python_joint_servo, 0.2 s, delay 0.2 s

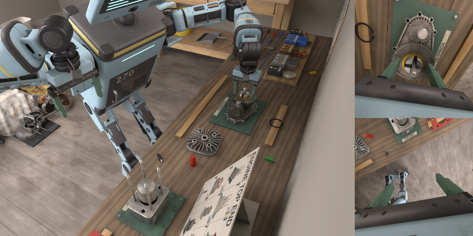R joints 14 111 51 124 -52 106 -129, 319 -343 345, 0 0 -100, 0 -100 0, 110. L joints 133 53 -113 106 -84 78 -27, 498 293 96, -1 1 -100, -98 -22 1, 68. Torso joints 389. Base. Camera 943 -574 800, -53 52 -67, 73 68 -5
right.servo_j([0.251, 1.930, 0.896, 2.164, -0.902, 1.847, -2.246])
right.gripper.move(0.110)
left.servo_j([2.329, 0.932, -1.968, 1.845, -1.465, 1.365, -0.478])
left.gripper.move(0.068)
torso.move(0.389)
base.move(0.000, 0.000, 0.000)

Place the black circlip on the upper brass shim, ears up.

right.servo_j([0.252, 1.932, 0.897, 2.161, -0.901, 1.848, -2.247])
left.servo_j([2.411, 0.891, -1.941, 1.750, -1.374, 1.450, -0.542])
